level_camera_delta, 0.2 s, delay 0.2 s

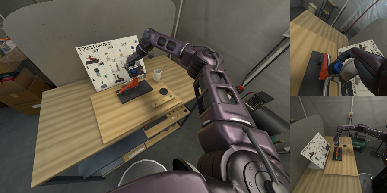R -68 346 475, 0 100 0, -100 0 -6, 37, tips 13 12 105, 20 61 106, 5 62 105, -8 33 55, -17 33 50. Base. Camera 1380, 0 77 64, 100 0 0

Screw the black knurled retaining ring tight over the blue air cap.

R501500501500590499483t501516497i500494499m500494498r500500497l500500498 B500500500
